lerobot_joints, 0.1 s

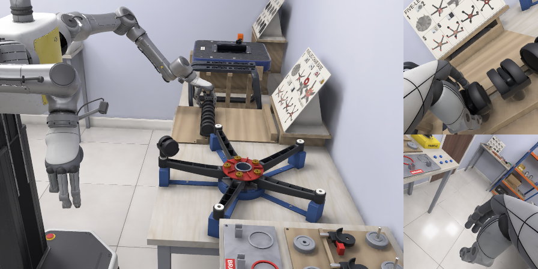R joints 102 122 -104 124 -114 90 -79, 365 -578 1093, 0 0 -100, 17 -99 0, 38, tips 14 24 134, 26 77 136, 7 78 135, -11 44 71. L joints 51 80 -94 86 4 -10 99, 657 524 850, 14 0 -99, -99 1 -14, 28, tips 14 -21 134, 19 -84 135, 7 -47 75, -11 -44 67. Torso joints 761. Base. Camera 640 -1289 1620, 0 89 -46, 100 2 4
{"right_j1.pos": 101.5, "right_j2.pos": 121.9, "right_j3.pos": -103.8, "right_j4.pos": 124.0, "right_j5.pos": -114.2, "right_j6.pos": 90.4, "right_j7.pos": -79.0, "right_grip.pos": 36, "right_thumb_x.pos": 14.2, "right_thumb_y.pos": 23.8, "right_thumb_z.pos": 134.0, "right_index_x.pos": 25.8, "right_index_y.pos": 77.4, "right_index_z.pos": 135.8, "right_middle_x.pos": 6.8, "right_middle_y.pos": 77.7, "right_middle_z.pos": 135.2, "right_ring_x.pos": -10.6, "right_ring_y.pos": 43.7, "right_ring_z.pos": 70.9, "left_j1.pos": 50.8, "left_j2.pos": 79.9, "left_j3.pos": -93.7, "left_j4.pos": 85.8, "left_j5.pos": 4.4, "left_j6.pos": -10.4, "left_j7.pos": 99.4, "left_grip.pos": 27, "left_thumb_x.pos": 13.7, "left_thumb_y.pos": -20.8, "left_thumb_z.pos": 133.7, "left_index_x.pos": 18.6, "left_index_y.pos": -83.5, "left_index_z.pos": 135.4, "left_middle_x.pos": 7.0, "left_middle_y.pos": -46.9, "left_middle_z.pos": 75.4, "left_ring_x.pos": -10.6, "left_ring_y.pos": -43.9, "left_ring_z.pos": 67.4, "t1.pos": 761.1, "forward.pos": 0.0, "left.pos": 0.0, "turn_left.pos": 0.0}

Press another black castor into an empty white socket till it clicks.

{"right_j1.pos": 101.5, "right_j2.pos": 122.0, "right_j3.pos": -103.8, "right_j4.pos": 124.0, "right_j5.pos": -114.2, "right_j6.pos": 90.3, "right_j7.pos": -79.0, "right_grip.pos": 36, "right_thumb_x.pos": 14.0, "right_thumb_y.pos": 23.5, "right_thumb_z.pos": 133.9, "right_index_x.pos": 25.8, "right_index_y.pos": 77.4, "right_index_z.pos": 135.8, "right_middle_x.pos": 6.8, "right_middle_y.pos": 77.8, "right_middle_z.pos": 135.2, "right_ring_x.pos": -10.6, "right_ring_y.pos": 43.7, "right_ring_z.pos": 70.9, "left_j1.pos": 55.1, "left_j2.pos": 82.0, "left_j3.pos": -97.2, "left_j4.pos": 88.6, "left_j5.pos": 7.1, "left_j6.pos": -10.9, "left_j7.pos": 98.4, "left_grip.pos": 13, "left_thumb_x.pos": 17.7, "left_thumb_y.pos": -61.3, "left_thumb_z.pos": 120.6, "left_index_x.pos": 21.2, "left_index_y.pos": -45.4, "left_index_z.pos": 123.3, "left_middle_x.pos": 7.0, "left_middle_y.pos": -46.9, "left_middle_z.pos": 72.4, "left_ring_x.pos": -10.6, "left_ring_y.pos": -43.9, "left_ring_z.pos": 64.4, "t1.pos": 761.2, "forward.pos": 0.0, "left.pos": -0.1, "turn_left.pos": 0.0}
